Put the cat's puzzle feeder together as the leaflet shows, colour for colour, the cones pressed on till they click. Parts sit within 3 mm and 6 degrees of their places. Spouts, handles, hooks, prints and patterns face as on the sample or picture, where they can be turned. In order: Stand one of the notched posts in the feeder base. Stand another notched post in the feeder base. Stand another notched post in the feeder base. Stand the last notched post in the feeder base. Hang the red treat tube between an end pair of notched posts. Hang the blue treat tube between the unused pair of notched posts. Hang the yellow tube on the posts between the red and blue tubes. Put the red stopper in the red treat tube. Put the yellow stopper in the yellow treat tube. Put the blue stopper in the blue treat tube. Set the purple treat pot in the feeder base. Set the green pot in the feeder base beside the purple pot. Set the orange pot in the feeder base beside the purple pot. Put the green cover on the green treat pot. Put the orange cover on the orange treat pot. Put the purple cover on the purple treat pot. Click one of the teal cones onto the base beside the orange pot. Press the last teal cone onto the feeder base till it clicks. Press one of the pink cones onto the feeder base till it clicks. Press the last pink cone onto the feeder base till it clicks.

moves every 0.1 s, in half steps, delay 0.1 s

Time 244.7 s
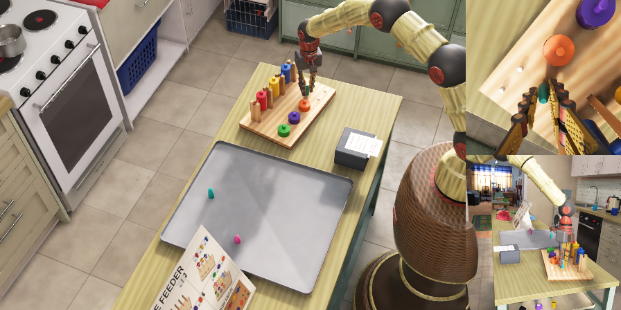C551 R545879638500600500402500481018e596745571

R507516493
R507522489
R509530489
hold
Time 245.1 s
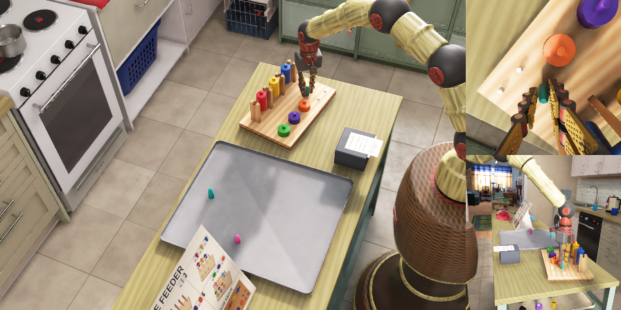C551 R545879638499600501402500481018e595746572

hold
R507520491498500498500
R505510492
R505500494
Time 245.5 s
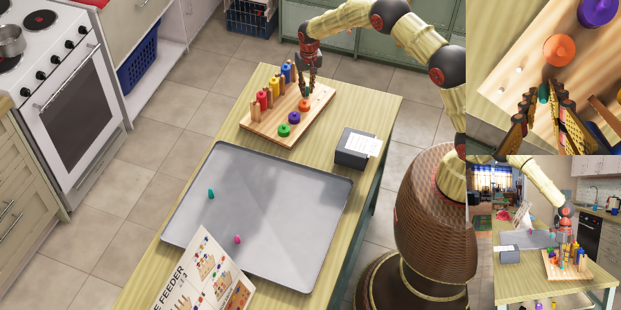C551 R545879638500600501402500481018e595746572

R502494496
R502492496
hold
hold
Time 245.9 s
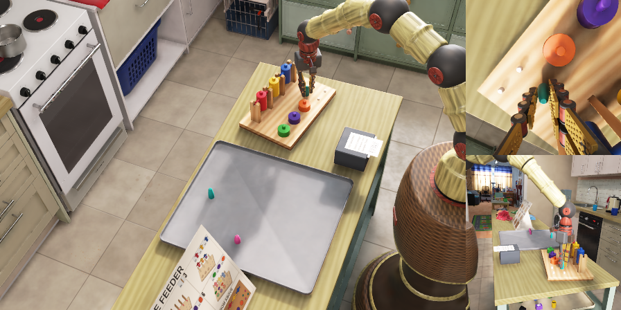C551 R545879638500600500402500481018e595745571

R502492496500500500520
hold
hold
hold
hold
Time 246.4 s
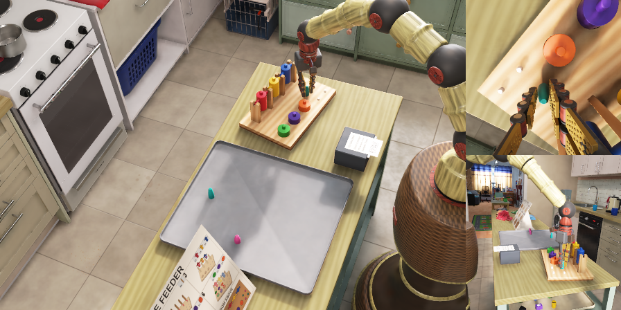C551 R545879638500600501402500481025e595745571

hold
hold
hold
hold
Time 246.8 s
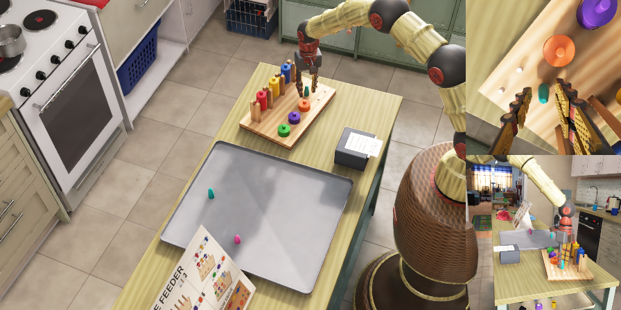C551 R545879638500600500402500481039e595745571

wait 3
R502484498
R502462496
R498438482500498500500
R490424457500496500500
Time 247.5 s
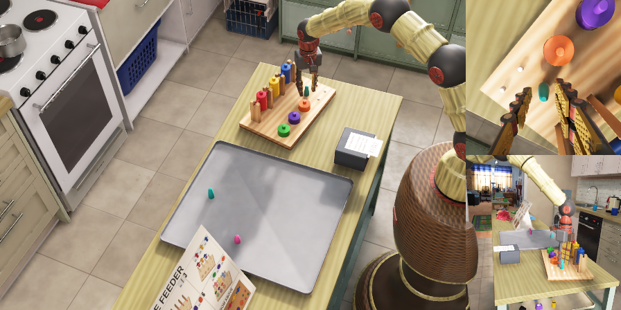C551 R545875637500600501402500481039e597741569

R483430428500496500500
R475450407500496500500
R468472394
R465486392498496500500
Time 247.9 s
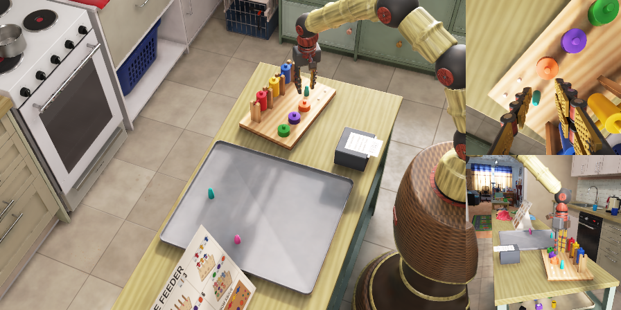C551 R541863622500600501402500478039e597730557

R461492392498496500500
R458494393498496500500
R454496395498496500500
R450498398500494500500
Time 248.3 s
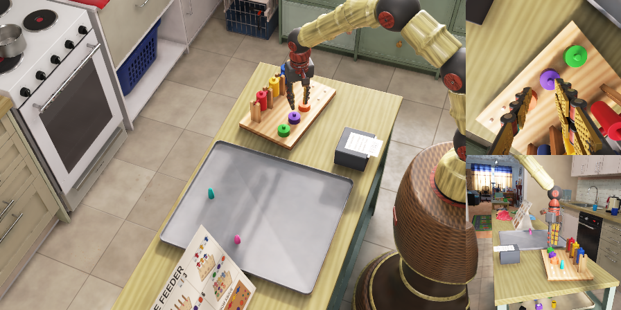C551 R533862600500600501403501476039e593725546

R446500398
R442502400498496502500
R439504403498496502500
R435504407498496502500
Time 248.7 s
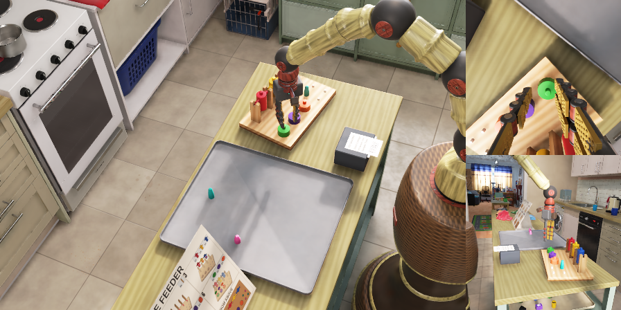C551 R522863580500600501404500473039e587724536

R431504409498496500500
R429504410498496500500
R424506414500496502500
R422506418500496502500
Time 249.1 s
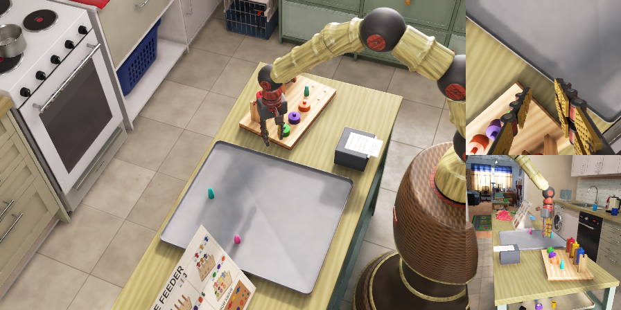C551 R507864562501600501405501470039e579728528

R417506421500496502500
R417508425498496502500
R415508429498494502500
R410508433
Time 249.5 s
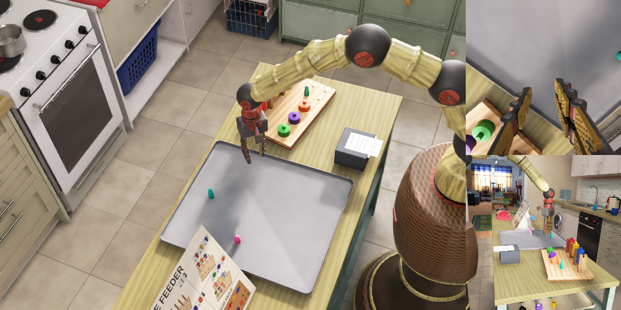C551 R490866546501600501405501467039e569735521

R408510434500496502500
R408510436500496502500
R409512443500496502500
R411514449500496502500
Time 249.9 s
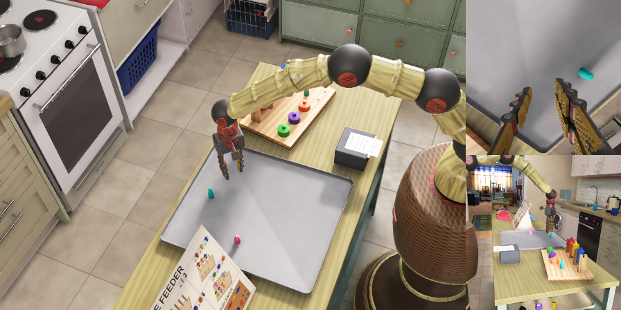C551 R471869533501600501407501464039e558746515

R424514460500496502500
R445514470
R471510485
R490502495
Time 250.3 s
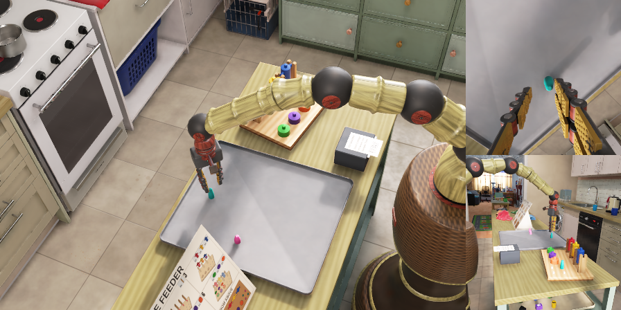C551 R457873525501600501407501462039e550757512

hold
hold
R504498500
R502508500
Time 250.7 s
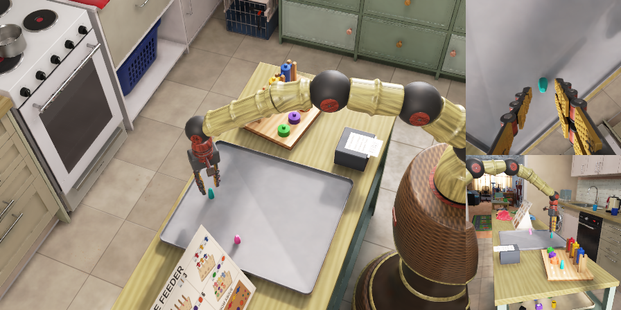C551 R456873524500600501407500462039e550757512

R504522502498498500500
R504536504
R504542504
R504538502500500502500
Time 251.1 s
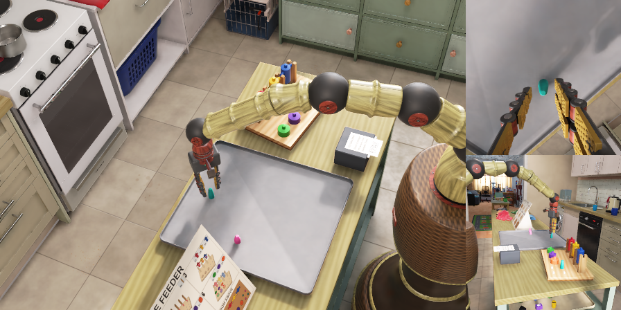C551 R456878525501600500408500462039e549762512

R504528500
R504516500
hold
hold
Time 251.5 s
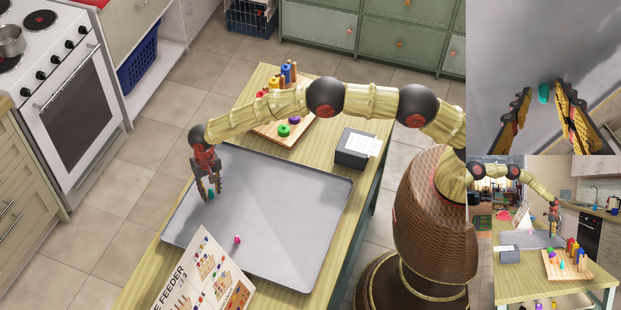C551 R456884525500600500408500462039e548764513

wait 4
R504496500
hold
hold
hold
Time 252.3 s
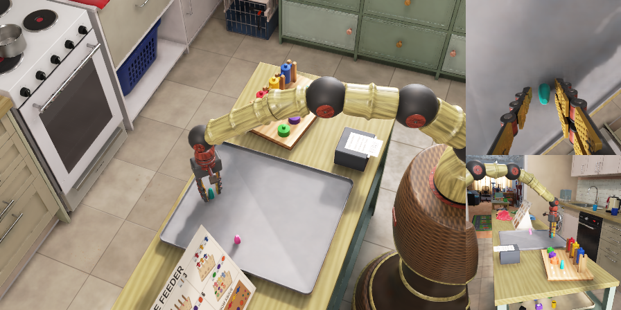C551 R456884525500600500408500462039e548764513

R502496500500500500471
hold
hold
hold
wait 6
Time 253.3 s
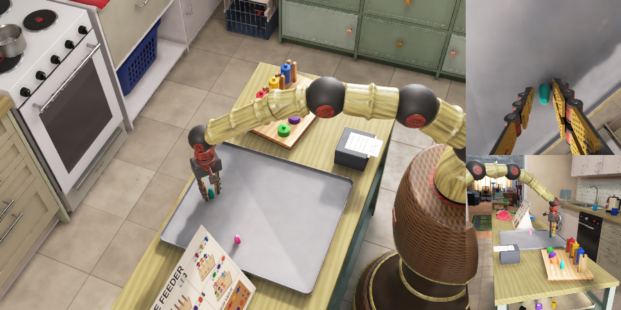C551 R456884525500600500408500462023e548764513

hold
hold
hold
hold
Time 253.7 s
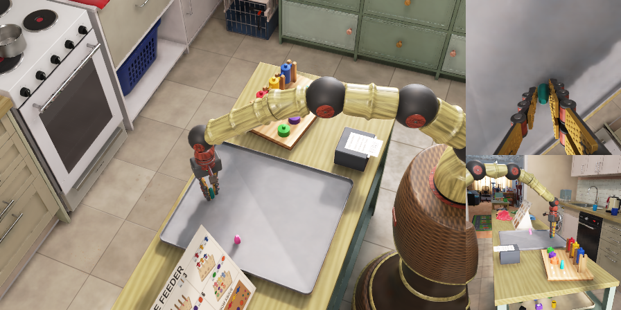C551 R456884525500600500408500462018e548764513

hold
hold
hold
hold
R513478511
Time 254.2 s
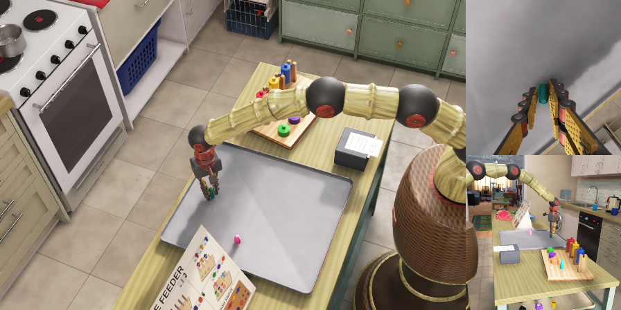C551 R456884525500600500408500462018e548764513

R526460525
R546448547
R566452565
R574458580
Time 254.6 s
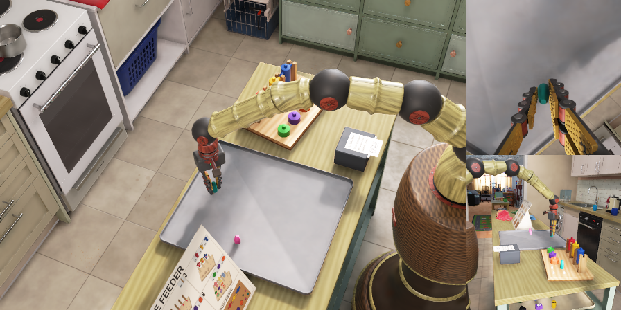C551 R462877531499600500408499461018e554753517

R578464584500498498500
R580472584
R580474582
R582476583
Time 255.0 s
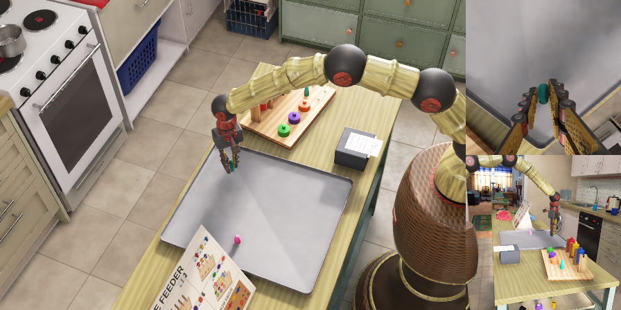C551 R478871548499600499408499461018e564742525

R582478583
R582480583500498498500
R582482583
R580484582502498500500
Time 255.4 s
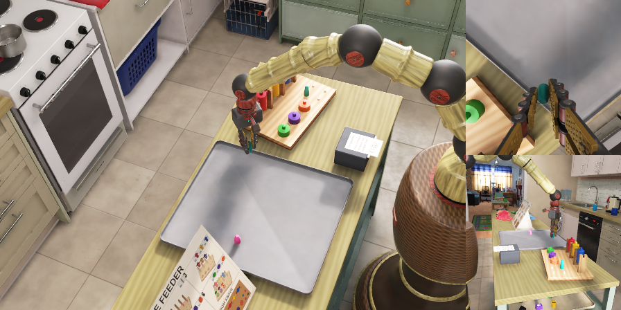C551 R494867566500600499408499460018e573735534

R580486582502498500500
R582486583
R582486583
R582488583
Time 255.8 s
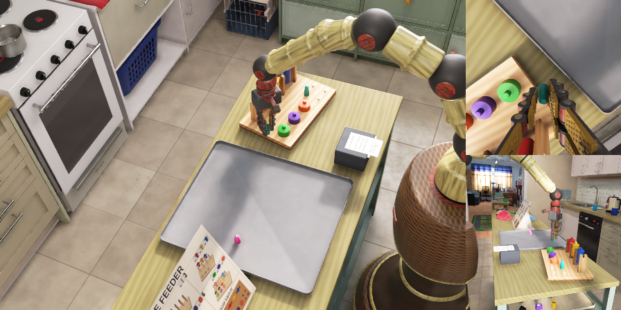C551 R510865583499600499409499459018e582731542

R582492581502498498500
R582492583
R582492583
R582496583
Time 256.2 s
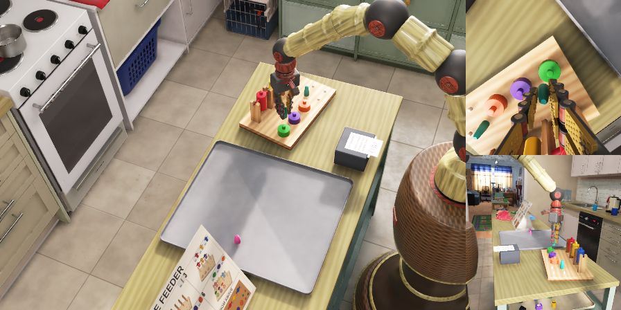C551 R526864601499600500409499458018e591729550

R582496583500498498500
R582500583
R582502583
R582506581502500500500
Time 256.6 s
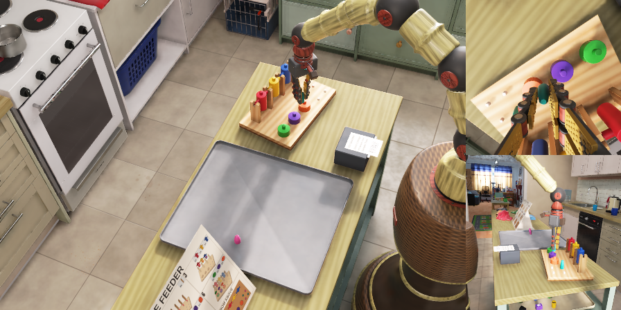C551 R543864618500600499409499457018e598730559

R580508580
R577514578502498500500
R569522569
R551528549
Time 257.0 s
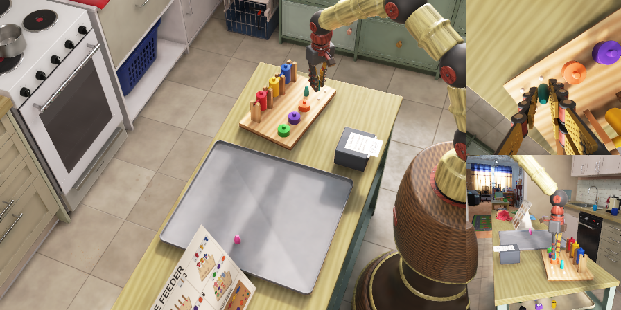C551 R558868635499600499410499457018e605734568

R531530527
R511518509
hold
R500494498
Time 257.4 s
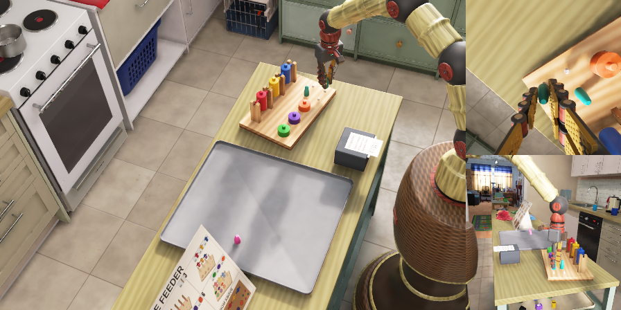C551 R564873641500600500410500457018e606737571

hold
hold
hold
hold
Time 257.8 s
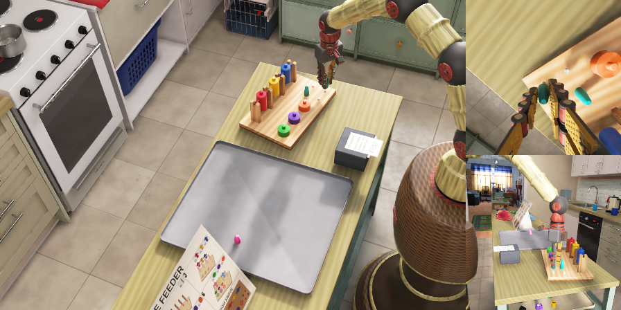C551 R564873641500600500410500457018e606737572

R500496496
hold
hold
hold
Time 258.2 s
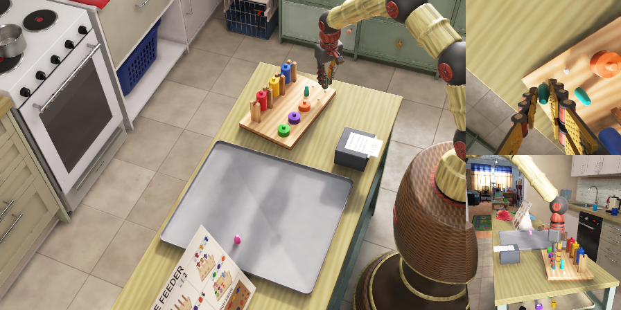C551 R563873641500600500410500457018e606737571

R502506498
R502516496502498498500
R502520496
R500512496
R500508498
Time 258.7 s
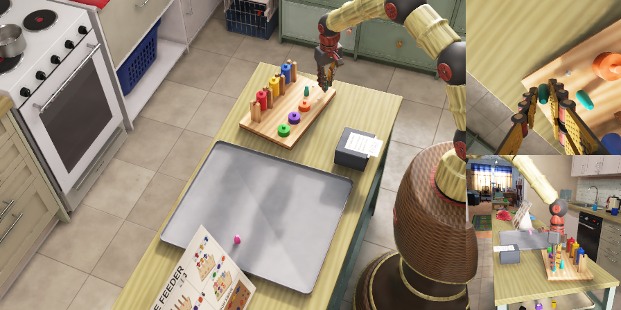C551 R563876641501600501410501456018e605739572

R502506496
R502504498
hold
hold
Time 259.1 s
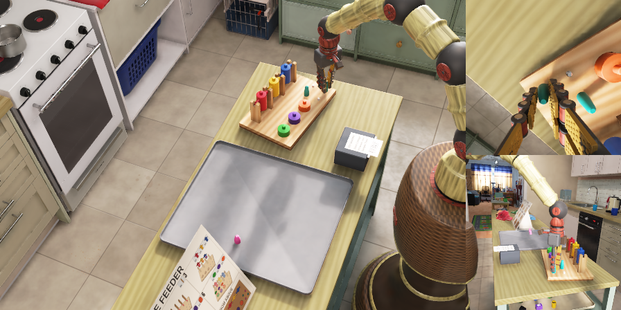C551 R563878641500600501410501456018e605740573

hold
R502502496
R502508496
R505516494
R505518492
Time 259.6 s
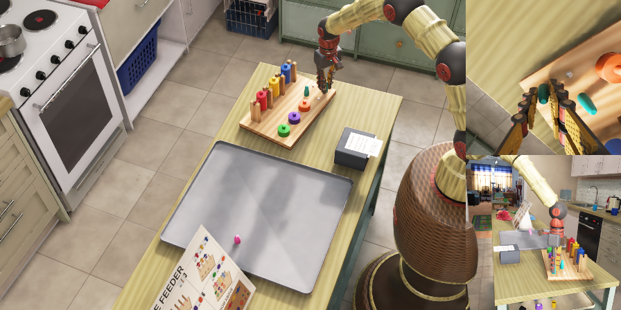C551 R563879641500600501410501456018e605741573

R507524491
R507530489
hold
R509532489
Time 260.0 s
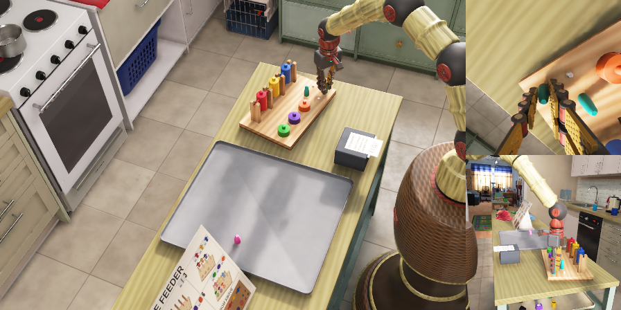C551 R563879641500600501410501456018e604742573

hold
hold
R507520491
R505510494
R504500496
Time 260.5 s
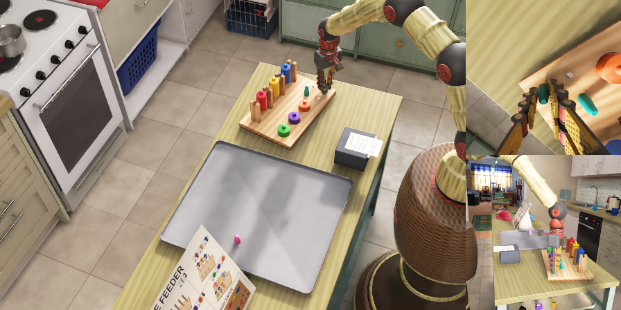C551 R563879641500600501410501456018e604741573

R502494498
R502492498
hold
hold
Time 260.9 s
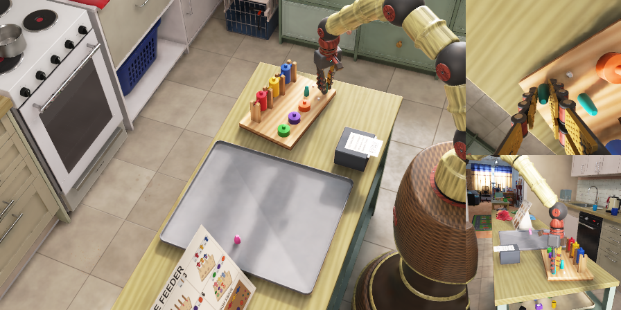C551 R563879641500600501410501456018e605741573

R502492498500500500520
hold
hold
hold
hold
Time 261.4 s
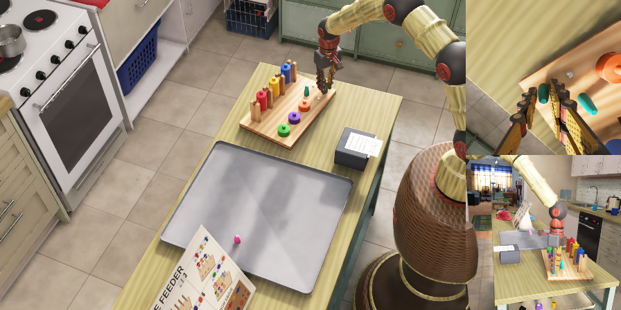C551 R563878641500600501410501456027e605740573

hold
hold
hold
hold
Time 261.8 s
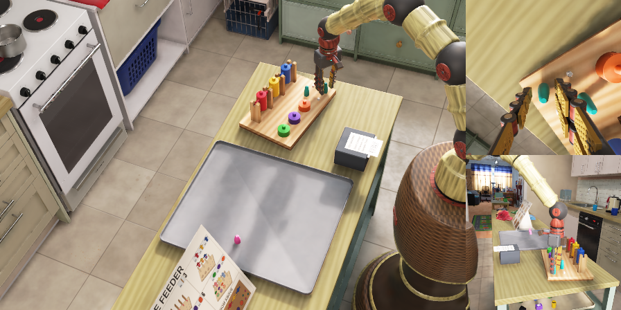C551 R563879641500600501410501456038e605741573

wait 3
R502484498
R502460496
R499428494500494500500
R496404483500486500500
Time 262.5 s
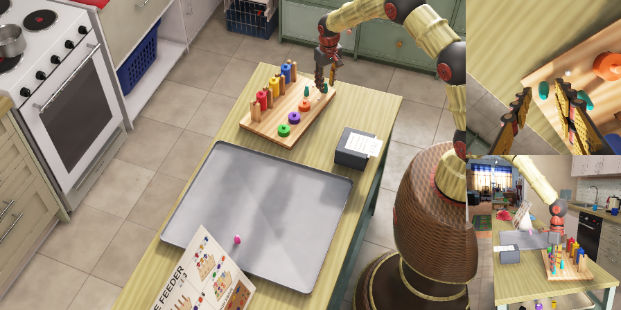C551 R563872640500600501411501455038e606736570

R483400466500482500500
R470414439500480500500
R456438417498478500500
R447460404498478500500
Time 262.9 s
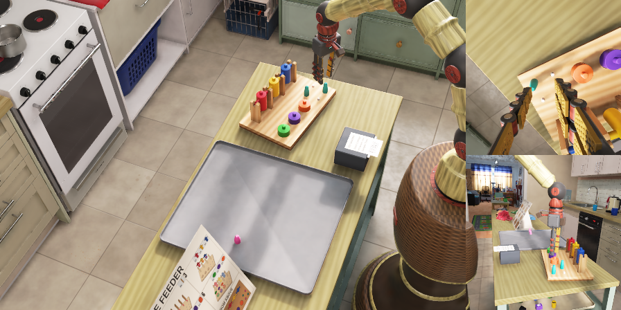C551 R558855629500600501418501443038e607725559

R446478398498478500500
R446490396498480500500
R446494396498480500500
R446498394498480500500
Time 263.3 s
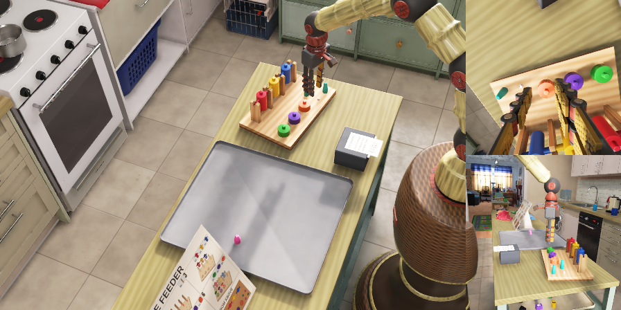C551 R547853609500600501427501431038e603719548

R446502394500478502500
R446504394500478502500
R446504396498478502500
R446506396498480500500
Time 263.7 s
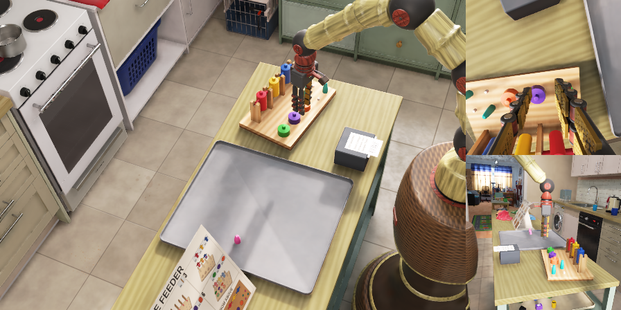C551 R535854588500600501439501421038e599717538

R446508396498480500500
R446510394498478500500
R446510396498478502500
R446510396498480502500
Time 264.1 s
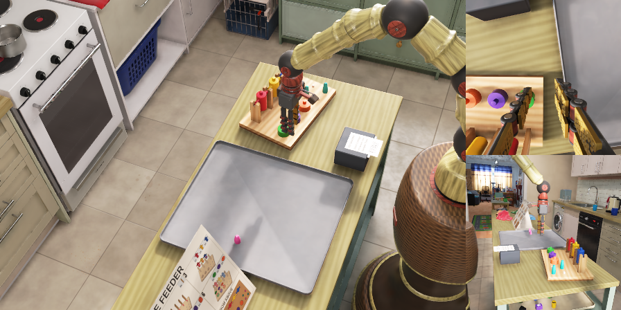C551 R524857566501600501451501413038e593717529

R446510396500480502500
R446510396500478502500
R446512396498478502500
R448514396498480502500
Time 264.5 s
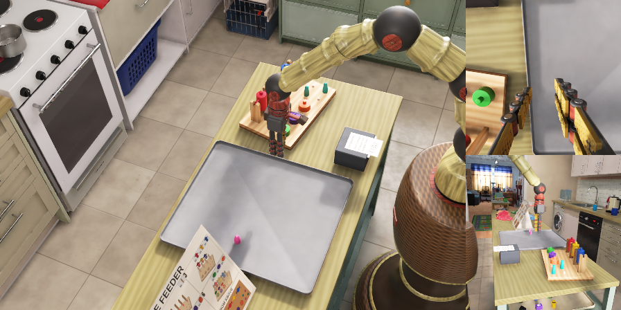C551 R513859545500600501465501406038e586719520

R448514398498480500500
R446514398498478500500
R446514398498478502500
R446516398498478502500
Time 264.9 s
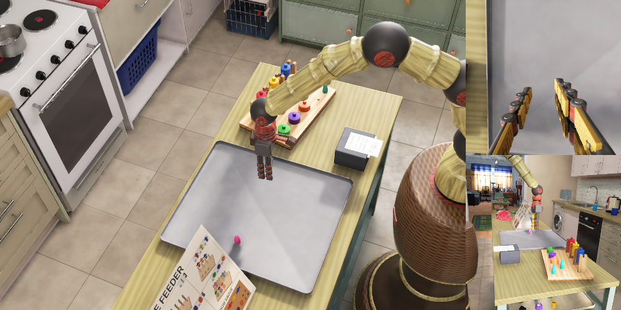C551 R502863524501600501479501402038e579723511

R448514398498480502500
R448516398498480502500
R448518398500480502500
R448518398500478502500
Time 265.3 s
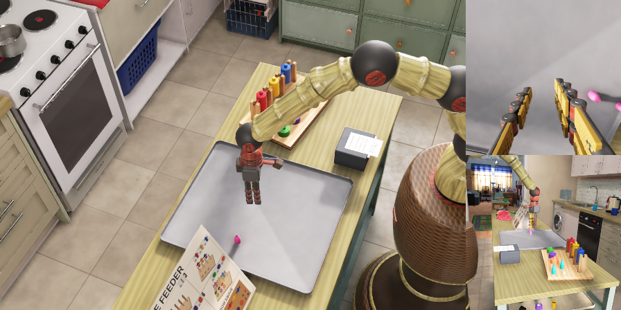C551 R492867503500600501494501400038e571729501

R448518402498478502500
R451520407498480502500
R459522424498484502500
R471518445498488502500
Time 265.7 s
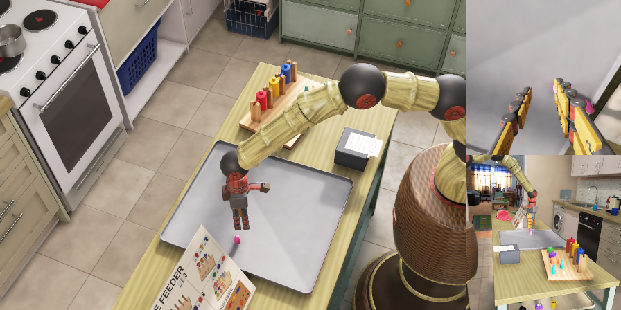C551 R481872484500600501508501400038e564737491

R485512470498492502500
R495504489
hold
hold
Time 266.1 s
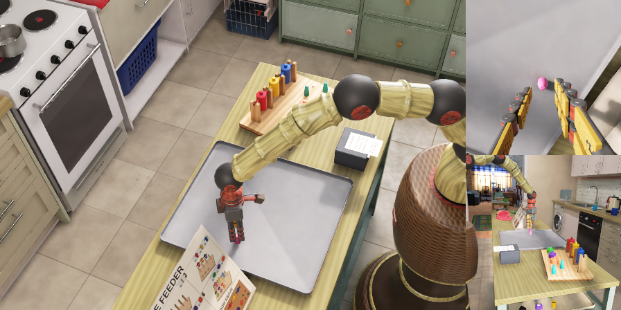C551 R479874480500600500511500401038e562740489

hold
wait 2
R504496504
hold
hold
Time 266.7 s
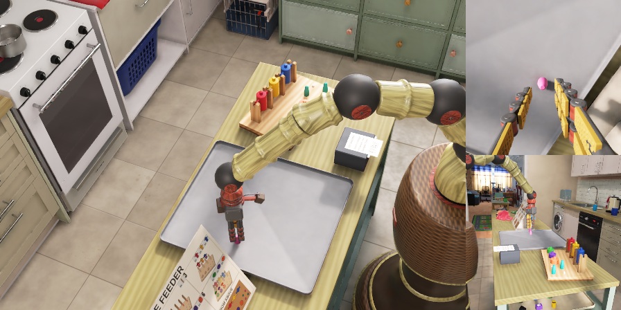C551 R479874480500600500511500401038e562740489

hold
R500514502
R500532502
R502544504
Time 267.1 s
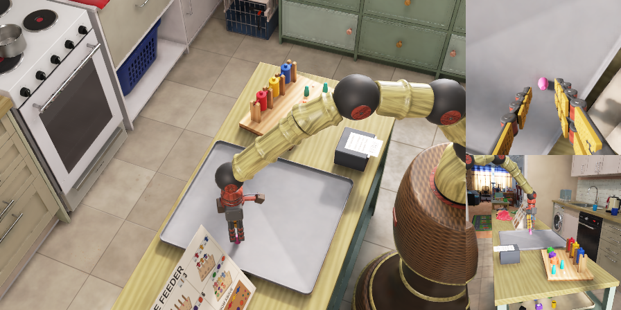C551 R479877480500600500511500401038e561742489

R502540502500500500500
R502530502
R504522502
R502508502
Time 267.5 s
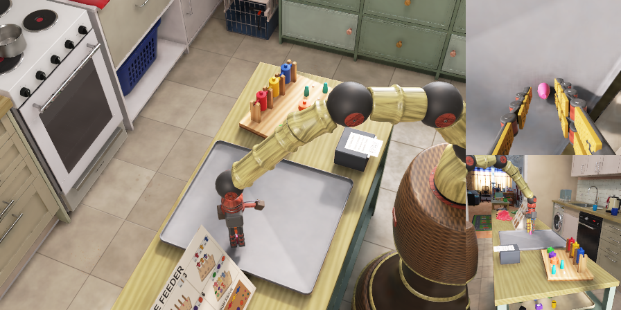C551 R479884480500600500511500401038e558747489

hold
R502496500
hold
hold
hold
R502496502500500500471
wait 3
